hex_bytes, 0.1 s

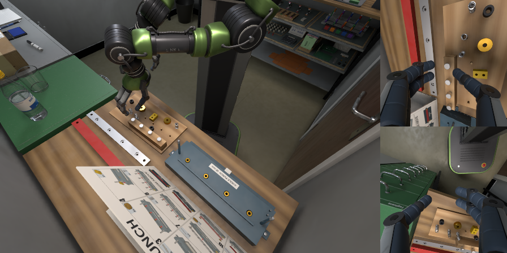R -180 501 682, 0 100 0, 96 0 -28, 42, tips 0 -30 146, 12 29 147, -12 29 146. L -200 503 432, -32 91 -26, 68 41 61, 32, tips 0 25 146, 12 -24 147, -12 -24 147. Base. Camera 604, 1 82 58, 100 -2 0

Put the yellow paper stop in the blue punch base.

800800800800800800AA88008008008008008008008008007E981980476A7936A2BF1800800800800800800800800800800800800
